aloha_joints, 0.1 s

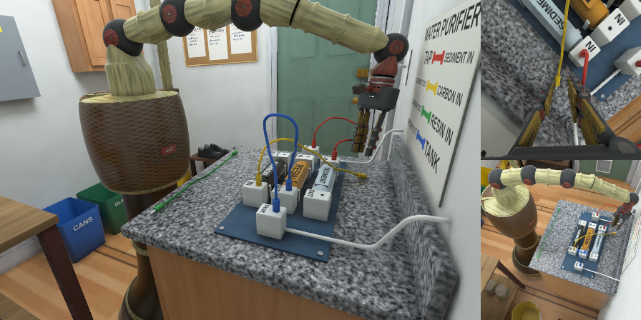R joints -25 77 4 33 -7 74 -36, 774 317 102, -9 -17 -98, -90 44 0, 28. Torso joints 449. Base. Camera 955 -459 357, -62 70 -36, 76 64 -6
[-0.442, 1.344, 0.062, 0.583, -0.124, 1.300, -0.633, 0.21, 0.449, 0.000, 0.000, 0.000]

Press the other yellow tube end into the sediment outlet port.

[-0.444, 1.415, 0.052, 0.531, -0.137, 1.272, -0.684, 0.21, 0.449, 0.000, 0.000, 0.000]
